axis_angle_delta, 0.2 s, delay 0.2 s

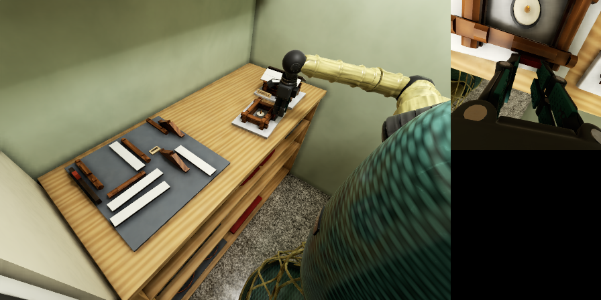R 446 -564 80, 3 -7 -100, -4 -100 7, 29. Base. Camera 285 261 639, 33 -61 -73, -87 -50 3

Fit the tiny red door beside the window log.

position: 0.2 -0.3 -0.3; rotation: 0.90 0.44 0.00 4.6; gripper: 1.9
base: 0.0 0.0 0.0
